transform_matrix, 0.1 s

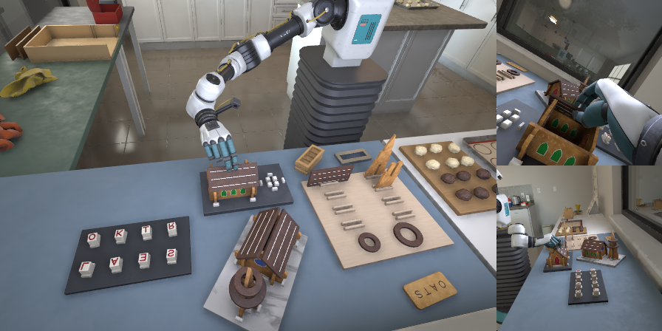R 564 -604 113, 63 22 -74, 75 6 66, 2, tips 15 39 124, 22 57 124, 4 56 123, -10 40 66, -21 39 59. Base. Camera 1072 -681 624, -69 17 -70, 20 98 4
matrix: -0.191 0.751 0.632 0.564 0.973 0.059 0.224 -0.604 0.131 0.658 -0.741 0.113; gripper: 0.002; thumb: 0.015 0.039 0.124; index: 0.022 0.057 0.124; middle: 0.004 0.056 0.123; ring: -0.010 0.040 0.066; little: -0.021 0.039 0.059
base: 0.000 0.000 0.000

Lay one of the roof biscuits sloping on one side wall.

matrix: -0.189 0.749 0.635 0.564 0.973 0.057 0.223 -0.604 0.131 0.660 -0.740 0.110; gripper: 0.000; thumb: 0.015 0.050 0.120; index: 0.021 0.052 0.122; middle: 0.004 0.051 0.120
